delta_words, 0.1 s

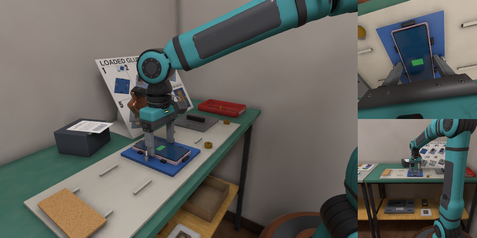R -56 281 524, 0 100 0, -55 0 -83, 80. Camera 321, 0 36 93, 100 1 0

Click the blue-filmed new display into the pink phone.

R up 10 close 22
